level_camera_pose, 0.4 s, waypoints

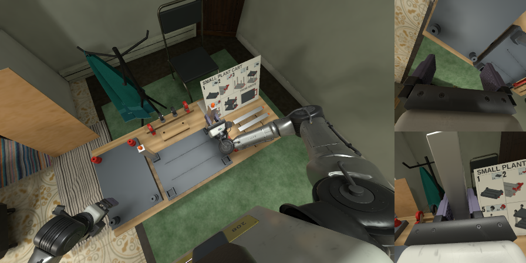R 65 616 325, -47 -16 87, 88 1 48, 30. L -359 604 -107, -2 100 8, 55 -6 83, 94. Base. Head -29 69. Camera 869, 0 93 36, 100 0 0
R516654331453484587588501548030 L410651223498600508555494583094 B500500500 E500500

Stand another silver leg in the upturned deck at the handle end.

R516658331451483586587500549000
